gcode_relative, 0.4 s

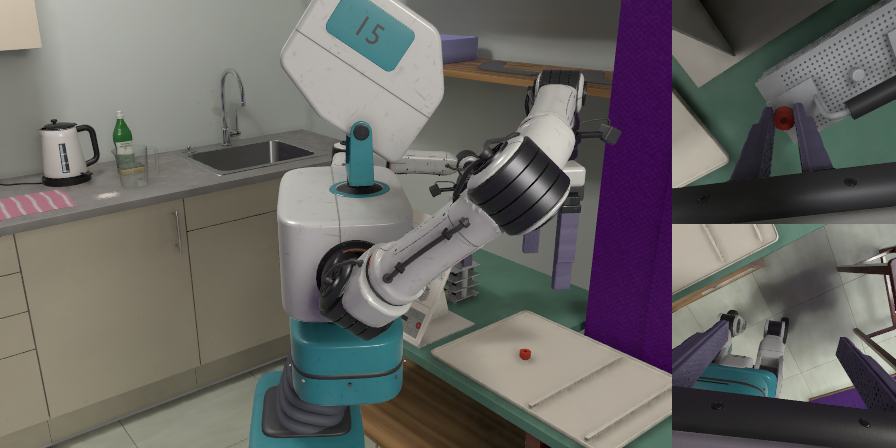R 342 -147 406, 0 0 -100, 0 -100 0, 128. L 387 554 118, 1 0 -100, -19 98 0, 23. Base. Camera -12 -1095 821, 3 94 -34, 100 -5 -2

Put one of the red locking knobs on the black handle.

T2 G91 G1 X-0.2 Y-0.4 Z0.0 A0.0 B0.0 C0.0 S37.7
